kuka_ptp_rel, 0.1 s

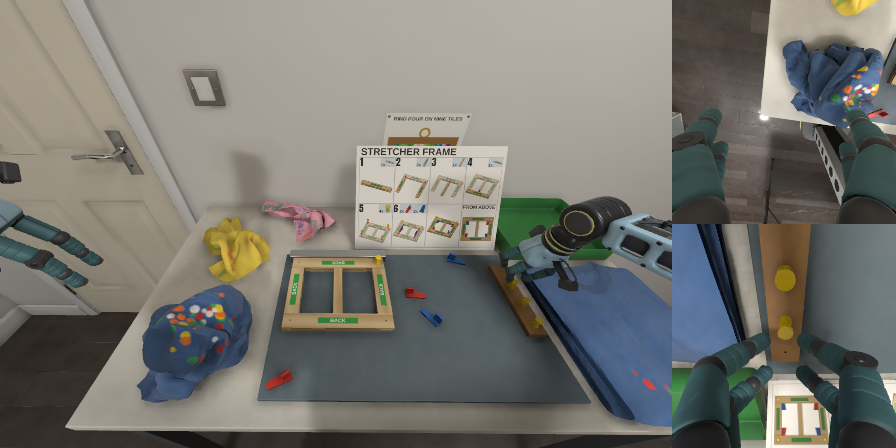R joints 67 92 -76 100 85 -67 -72, 445 -506 869, 24 -4 -97, 15 99 0, 24, tips 18 -20 131, 19 20 131, -19 20 131, -19 -20 131. L joints 118 77 -91 107 -76 113 -58, 399 371 1083, 0 0 -100, 0 -100 0, 112, tips 19 66 131, 19 -66 131, -19 -66 131, -19 66 131. Torso joints 649. Base. Camera 135 -12 1357, 74 -11 -66, -14 -99 0

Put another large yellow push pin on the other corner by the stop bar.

R: PTP_REL {A1 -0.57, A2 -0.33, A3 -0.38, A4 -0.30, A5 -0.28, A6 0.93, A7 0.15}
R: GRIP(24.0)
